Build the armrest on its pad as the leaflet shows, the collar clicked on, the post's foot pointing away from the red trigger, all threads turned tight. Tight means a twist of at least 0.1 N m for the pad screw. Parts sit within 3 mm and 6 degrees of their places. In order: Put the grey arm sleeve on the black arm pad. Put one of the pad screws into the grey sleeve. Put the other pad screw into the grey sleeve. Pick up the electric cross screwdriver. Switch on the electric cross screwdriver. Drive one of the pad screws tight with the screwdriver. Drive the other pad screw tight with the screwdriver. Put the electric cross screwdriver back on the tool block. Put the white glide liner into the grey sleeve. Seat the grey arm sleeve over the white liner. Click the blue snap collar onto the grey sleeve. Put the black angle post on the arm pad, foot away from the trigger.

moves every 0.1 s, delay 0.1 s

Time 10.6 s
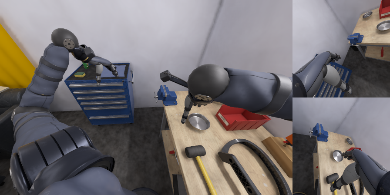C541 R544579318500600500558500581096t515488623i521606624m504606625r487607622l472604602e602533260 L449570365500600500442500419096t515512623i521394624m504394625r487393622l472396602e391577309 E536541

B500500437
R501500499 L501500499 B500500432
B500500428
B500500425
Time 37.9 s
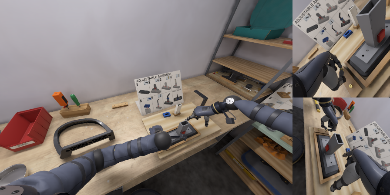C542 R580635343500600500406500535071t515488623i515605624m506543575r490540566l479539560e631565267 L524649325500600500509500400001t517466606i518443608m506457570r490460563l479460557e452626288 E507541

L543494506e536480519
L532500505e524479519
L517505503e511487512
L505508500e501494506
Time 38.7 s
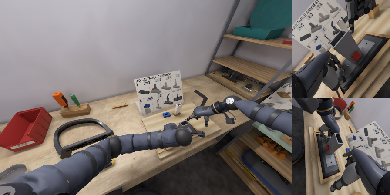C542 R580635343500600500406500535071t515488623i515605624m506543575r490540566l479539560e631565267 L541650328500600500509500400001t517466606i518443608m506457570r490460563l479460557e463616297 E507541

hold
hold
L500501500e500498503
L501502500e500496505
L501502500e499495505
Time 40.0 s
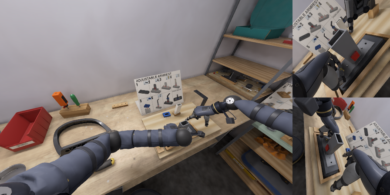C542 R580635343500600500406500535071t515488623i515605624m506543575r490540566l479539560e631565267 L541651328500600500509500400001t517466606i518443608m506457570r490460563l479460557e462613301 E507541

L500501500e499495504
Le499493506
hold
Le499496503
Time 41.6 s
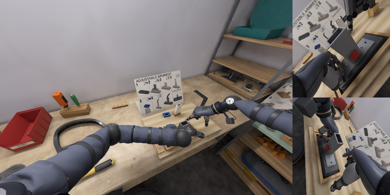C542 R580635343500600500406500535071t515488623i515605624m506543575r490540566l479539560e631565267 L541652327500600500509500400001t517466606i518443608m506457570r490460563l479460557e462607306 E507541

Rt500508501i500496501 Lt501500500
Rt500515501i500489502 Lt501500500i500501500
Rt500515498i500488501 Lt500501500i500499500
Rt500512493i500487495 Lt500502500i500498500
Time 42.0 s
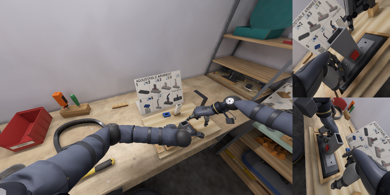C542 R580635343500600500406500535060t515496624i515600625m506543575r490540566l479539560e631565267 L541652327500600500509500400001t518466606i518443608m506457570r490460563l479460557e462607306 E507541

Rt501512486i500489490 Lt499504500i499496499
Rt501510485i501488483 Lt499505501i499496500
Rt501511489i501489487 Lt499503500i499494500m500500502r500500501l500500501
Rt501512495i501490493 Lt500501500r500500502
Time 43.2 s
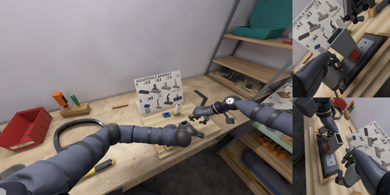C542 R580635343500600500406500535012t517528607i517565608m506543574r490540566l479539560e631565267 L541652327500600500509500400010t517471606i518435608m506457574r490460566l478461559e462607306 E507541

Rt500501499i500498499m500500499r499500500l499500500
Rt500499501i499503502m500500501r500500501l500500501
Rl500500501
hold
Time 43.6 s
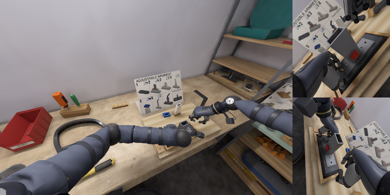C542 R580635343500600500406500535010t517529606i517565608m506543574r490540566l479539560e631565267 L541652327500600500509500400010t517471606i518435608m506457574r490460566l478461559e462607306 E507541

L499499500
L499494500
R500499500 L499488500e500490508
R499493499 L497483501e499483513
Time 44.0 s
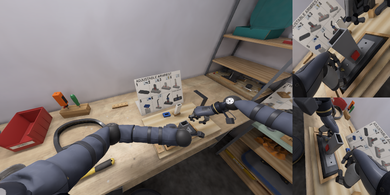C542 R580635343500600500406500535011t517529607i517565608m506543574r490540566l479539560e631565267 L540650327500600500509500400010t517471606i518435608m506457574r490460566l478461559e462606306 E507541

R499486499 L493482502e495485511
R497475499 L482483504500499500500e484491508
R493467497500501500500 L469484507500498500500e472495508
R485465493500504500500 L460485510499498500500e464495507
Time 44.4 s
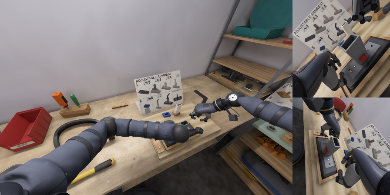C542 R579627342500600500406500535011t517529607i517565608m506543574r490540566l479539560e631562266 L534643329500600501510501400010t517471606i518435608m506457574r490460566l478461559e458601311 E507541

R476469488500506500500 L455486512499498500500e459494506
R467483484500508500500 L453487512500497500500e456493504
R460499480500509500500 L452488511500497500500e455492501
R457510479500510501500 L452487512500497500500
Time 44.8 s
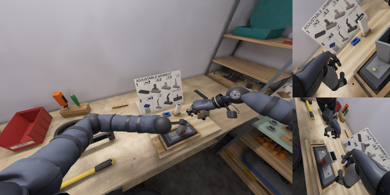C542 R568617336501600500410500544011t517529607i517565608m506543574r490540566l479539560e633557263 L515636334501600500514500401010t517471606i518435608m506457574r490460566l478461559e440598314 E507541

R456515479500511501500 L452487513
R456517478499511500500 L452487513500498501500
R456517478500511500500 L451487512499497501500e456484491
R456517478500511500500 L452487512499497500500
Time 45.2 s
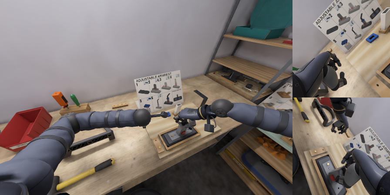C542 R549623327501600500419501558011t517529607i517565608m506543574r490540566l479539560e631556266 L494631339500600500517500401010t517471606i518435608m506457574r490460566l478461559e420594311 E507541

R456517478500510501500 L454488512500497500500
R459520480500510501500 L461490510
R463524482500510500500 L470492507500498501500
R470529485501508500500e478530522 L481495505
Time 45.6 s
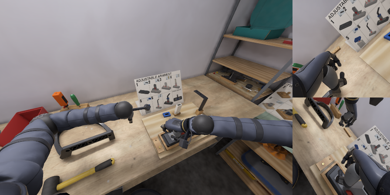C542 R530632317500600499428501570011t517529607i517565608m506543574r490540566l479539560e625563277 L475626343500600500521500402010t517471606i518435608m506457574r490460566l478461559e402587305 E507541

R478534489501506501500 L489497503
R487534494 L495498501500500500500
R494531497500502500500
R498522498 L500500500
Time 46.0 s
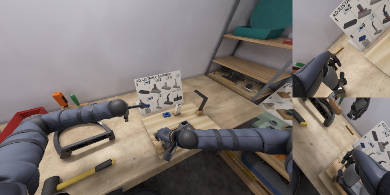C542 R521646313500600500434500575011t517529607i517565608m506543574r490540566l479539560e616577283 L470625344500600500522500402010t517471606i518435608m506457574r490460566l478461559e397585302 E507541

R499513499
R500505500
R501502500
hold
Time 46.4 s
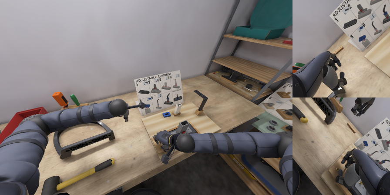C542 R521651312500600500434500575011t517529607i517565608m506543574r490540566l479539560e615582283 L470625344500600500522500402010t517471606i518435608m506457574r490460566l478461559e397585302 E507541

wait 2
Lt501500501i499499502m500500501
Lt501507509i499491511m499499512r500501505l501500501
Lt501521517i499476517m498490532r499499525l501502515
Lt499533515i502466512m497462546r496473550l499490538
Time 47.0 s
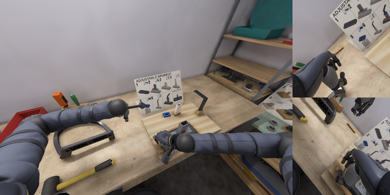C542 R521651312500600500434500575011t517529607i517565608m506543574r490540566l479539560e615582283 L470625344500600500522500402013t518473609i517432613m506457577r490460567l479461559e397585302 E507541

Lt500533506i504471503m498441536r496443548l493458546
Lt498520500i504484499m500457518r498444527l492438527
Lt498509499m501476501r501462505l495451504
Li501499500m500489499r501482498l499474493
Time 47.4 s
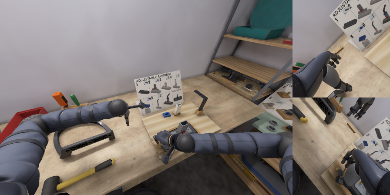C542 R521651312500600500434500575011t517529607i517565608m506543574r490540566l479539560e615582283 L470625344500600500522500402094t517509623i520395624m504404626r486411623l473422610e397585302 E507541

Ll500490495
Lm500496500
R500502500
R500506500
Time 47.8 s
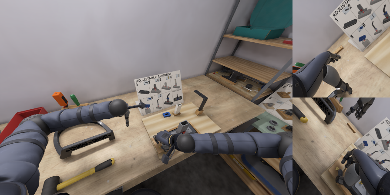C542 R521651313500600500434500575011t517529607i517565608m506543574r490540566l479539560e615582283 L470625344500600500522500402096t515512623i521394624m504394625r487394622l472398604e397585302 E507541

R500510500
R500512500
R500513500e498505500
R500511500e498503501
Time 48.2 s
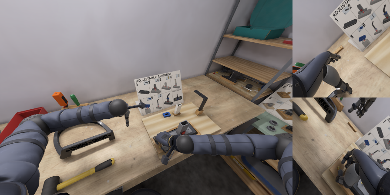C542 R521655313500600500434500575011t517529607i517565608m506543574r490540566l479539560e614584282 L470625344500600500522500402096t516512623i521394624m504394625r487394621l472399604e397585302 E507541

R500508500
hold
hold
Rt500503500i500497500
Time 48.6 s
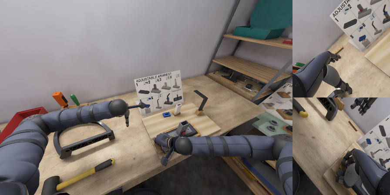C542 R521659313500600500434500575011t517529607i517565608m506543574r490540566l479539560e614585283 L470625344500600500522500402096t516512623i521394624m504394625r487394621l472399604e397585302 E507541

Rt500505500i500495500
hold
Ri500495500
Ri500495500
Rt500502500i500495500
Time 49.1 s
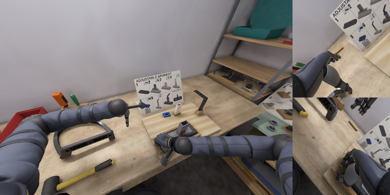C542 R521659313500600500434500575003t517534607i518560608m506543574r490540566l479539560e614585283 L470625344500600500522500402096t516512623i521394624m504394625r487394621l472399604e397585302 E507541

Rt500502500i500495500
Rt500499499i500499499
Rt500500499m500500498r500500498l500500499
Rt501502498i501498499m500500497l500501498
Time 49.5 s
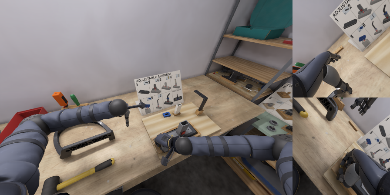C542 R521659313500600500434500575002t517533607i518557608m506543574r490540566l479539560e614585283 L470625344500600500522500402096t516512623i521394624m504394625r487394621l472399604e397585302 E507541

Rt501502499i500498500r500500497
Rm500500498r500501498l501500498
hold
R500499500t500501500
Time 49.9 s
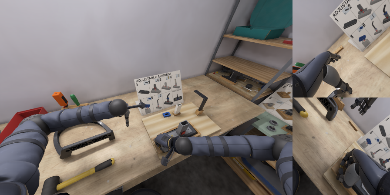C542 R521659313500600500434500575001t518534606i519556608m506543571r490540563l479540557e614585283 L470625344500600500522500402096t516512623i521394624m504394625r487394621l472399604e397585302 E507541

R500498500
R500496500
R500496500
R500497500
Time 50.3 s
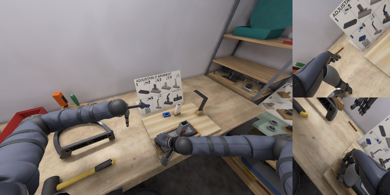C542 R521658313500600500434500575001t518534606i518556608m506544571r490541563l479539557e614585283 L470625344500600500522500402096t516512623i521394624m504394625r487394621l472399604e397585302 E507541

R500498500
hold
hold
R500493500 Lt500498501i500502501m500503500r500503500l500503502
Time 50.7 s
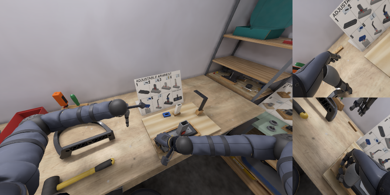C542 R521657313500600500434500575001t518534606i518556608m506544571r490541563l479539557e614584283 L470625344500600500522500402096t516512623i521394624m504394625r487394621l472399604e397585302 E507541

R500484500 Lt499490501i500511501m500511500r500511500l500510505
R503473501 Lt499488501i500511501m500513500r500512500l500510504
R507465503 Lt500487501i500512500m500512500r500512500l500508503
R513461507e513468497 Li500510500m500506500r500505500
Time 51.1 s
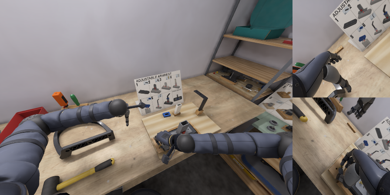C542 R522650313500600500434500575001t518534606i518556608m506544571r490541563l479539557e616580283 L470625344500600500522500402086t515505624i521404626m504404625r487404622l472407608e397585302 E507541

R521462512 Li500505500m500505500r500505500
R529465516 Lt500497498i500503500m500505500r500504500
R535469519 Lt500502500i500502500m500502500
R539472522 Lt500501500i500503500m500502500r500502500
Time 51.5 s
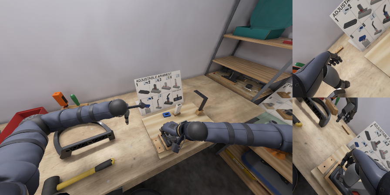C542 R531634318500600500434500575001t518534606i518556608m506544571r490541563l479539557e623567279 L470625344500600500522500402068t515495625i521413625m504412625r487411622l472411609e397585302 E507541

R541474523 Lt500499500i501500500
R542474523 Lt500496500i501500500
R542475523
R541478522 Lt500499500
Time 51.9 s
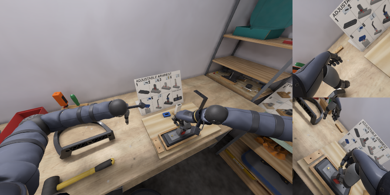C542 R551620329500600500434500575001t518534606i518556608m506544571r490541563l479539557e632555265 L470625344500600500522500402065t515494625i521414625m504414625r488413622l472411609e397585302 E507541

R539485521e506492486 Lt500499500i499501500m500501500
R533503518
R527521515 Lt500501500
R519535511 Lt500500499i500499500m500499500
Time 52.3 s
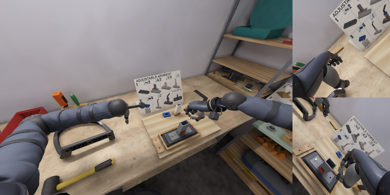C542 R565616337499600500434500575001t518534606i518556608m506544571r490541563l479539557e634554261 L470625344500600500522500402063t515493625i521415625m504414625r487413622l472411609e397585302 E507541

R512541507
R507543503 Lt500499500
R504542502e496512508
R502538501e495511509
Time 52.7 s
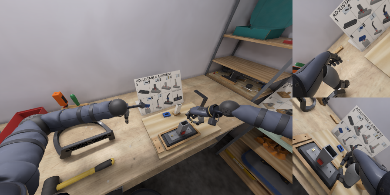C542 R571633341500600499434500575001t518534606i518556608m506544571r490541563l479539557e633560263 L470625344500600500522500402064t515493624i521414625m504414625r488413622l472411609e397585302 E507541

R501532500e496510507
R500524500
R500515500
R500506500
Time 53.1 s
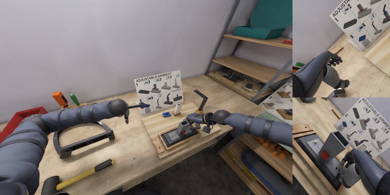C542 R572648341500600500434500575001t518534606i518556608m506544571r490541563l479539557e631565266 L470624344500600500522500402063t515492625i521414625m504413625r487413622l472411609e397585302 E507541

hold
hold
R499502499
R499504499
